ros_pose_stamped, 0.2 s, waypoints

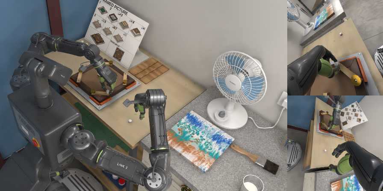R 332 -238 197, 0 0 -100, 49 87 0, 31, tips 15 24 124, 23 70 125, 6 70 125, -10 41 66, -21 39 59. L 409 66 65, 0 0 -100, -26 96 0, 7, tips 15 -32 124, 15 -63 125, 7 -45 64, -9 -42 57, -22 -41 52. Base. Camera -357 -825 1191, 55 46 -70, 70 -71 8
right_pose: {position: {x: 0.3317, y: -0.2384, z: 0.1965}, orientation: {x: 0.256, y: 0.967, z: -0.002, w: 0.001}}
right_gripper: {position: 0.0308}
right_thumb: {thumb_x: 0.0150, thumb_y: 0.0239, thumb_z: 0.1243}
right_index: {index_x: 0.0233, index_y: 0.0697, index_z: 0.1251}
right_middle: {middle_x: 0.0061, middle_y: 0.0696, middle_z: 0.1255}
right_ring: {ring_x: -0.0098, ring_y: 0.0406, ring_z: 0.0657}
right_little: {little_x: -0.0211, little_y: 0.0395, little_z: 0.0593}
left_pose: {position: {x: 0.4087, y: 0.0656, z: 0.0646}, orientation: {x: -0.133, y: 0.991, z: 0.000, w: 0.000}}
left_gripper: {position: 0.0072}
left_thumb: {thumb_x: 0.0150, thumb_y: -0.0319, thumb_z: 0.1236}
left_index: {index_x: 0.0155, index_y: -0.0632, index_z: 0.1252}
left_middle: {middle_x: 0.0068, middle_y: -0.0450, middle_z: 0.0636}
left_ring: {ring_x: -0.0094, ring_y: -0.0421, ring_z: 0.0567}
left_little: {little_x: -0.0221, little_y: -0.0413, little_z: 0.0517}
base: {forward: 0.0000, left: 0.0000, turn_left: 0.000}

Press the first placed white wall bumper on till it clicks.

right_pose: {position: {x: 0.3316, y: -0.2383, z: 0.1966}, orientation: {x: 0.255, y: 0.967, z: -0.002, w: 0.001}}
right_thumb: {thumb_x: 0.0152, thumb_y: 0.0240, thumb_z: 0.1243}
right_index: {index_x: 0.0241, index_y: 0.0699, index_z: 0.1248}
right_middle: {middle_x: 0.0056, middle_y: 0.0698, middle_z: 0.1256}
right_ring: {ring_x: -0.0099, ring_y: 0.0406, ring_z: 0.0656}
right_little: {little_x: -0.0217, little_y: 0.0395, little_z: 0.0588}
left_pose: {position: {x: 0.4085, y: 0.0651, z: 0.0707}, orientation: {x: -0.133, y: 0.991, z: 0.000, w: 0.000}}
left_gripper: {position: 0.0028}
left_thumb: {thumb_x: 0.0150, thumb_y: -0.0339, thumb_z: 0.1246}
left_index: {index_x: 0.0155, index_y: -0.0591, index_z: 0.1252}
left_middle: {middle_x: 0.0058, middle_y: -0.0440, middle_z: 0.0746}
left_ring: {ring_x: -0.0104, ring_y: -0.0401, ring_z: 0.0657}
left_little: {little_x: -0.0211, little_y: -0.0393, little_z: 0.0597}
base: {forward: -0.0001, left: 0.0001, turn_left: 0.000}
